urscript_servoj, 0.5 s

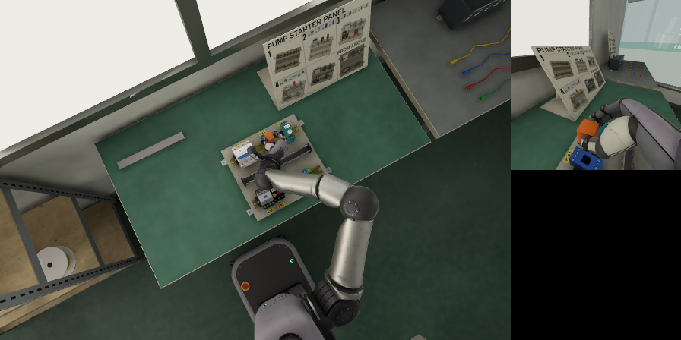R joints 127 35 31 106 54 71 4, 589 -249 158, 70 1 -71, 1 -100 0, 18, tips 13 23 104, 19 54 105, 5 54 105, -8 36 47. Torso joints 806. Base. Camera 358 -66 1204, 15 -8 -99, -47 -88 0
servoj([2.2093, 0.6069, 0.5392, 1.8575, 0.9496, 1.2382, 0.0682])
rq_move(198)
set_thumb([0.013, 0.023, 0.104])
set_index([0.019, 0.054, 0.105])
set_middle([0.005, 0.054, 0.105])
set_ring([-0.008, 0.036, 0.047])
set_torso([0.806])
set_base([0.000, 0.000, 0.0000])

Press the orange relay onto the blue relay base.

servoj([2.0231, 0.5556, 0.5162, 1.7505, 0.8530, 1.1942, 0.1972])
rq_move(244)
set_thumb([0.015, 0.044, 0.097])
set_index([0.019, 0.043, 0.102])
set_middle([0.004, 0.044, 0.101])
set_base([0.000, 0.000, 0.0005])
